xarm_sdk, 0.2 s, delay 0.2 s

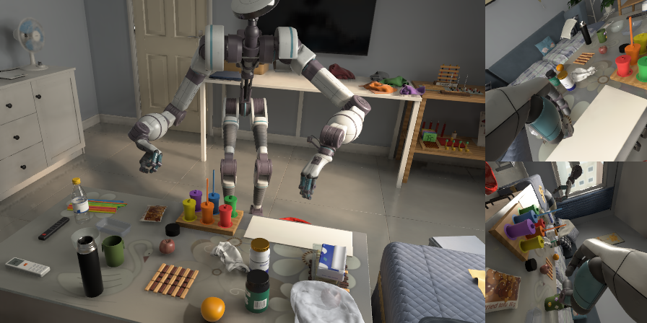R 589 -488 207, 73 -15 -67, 50 79 36, 1, tips 24 42 133, 27 73 135, 8 54 92. L 799 209 219, 0 0 -100, -77 64 0, 21, tips 21 -37 153, 30 -79 155, 6 -79 155. Camera 2145 -167 967, -91 7 -41, 6 100 3
right.set_servo_cartesian([588.9, -488.2, 206.7, 151.9, 40.6, 128.8])
right.set_gripper_position(6)
right.move_thumb(24.1, 42.4, 132.8)
right.move_index(26.8, 73.2, 135.2)
right.move_middle(8.4, 54.2, 92.3)
left.set_servo_cartesian([799.0, 209.5, 219.4, -179.8, -0.1, -130.0])
left.set_gripper_position(152)
left.move_thumb(21.1, -37.3, 152.8)
left.move_index(30.2, -79.1, 154.6)
left.move_middle(5.6, -78.8, 154.5)

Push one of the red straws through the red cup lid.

right.set_servo_cartesian([573.2, -585.0, 176.0, 154.5, 29.8, 116.3])
right.set_gripper_position(3)
right.move_thumb(24.2, 43.9, 132.3)
right.move_index(26.9, 71.2, 135.0)
right.move_middle(8.8, 54.2, 91.3)
left.set_servo_cartesian([798.8, 209.4, 219.1, -179.9, -0.1, -130.0])
left.set_gripper_position(155)
left.move_thumb(21.0, -37.0, 152.9)
left.move_index(30.2, -79.3, 154.6)
left.move_middle(5.6, -79.0, 154.6)
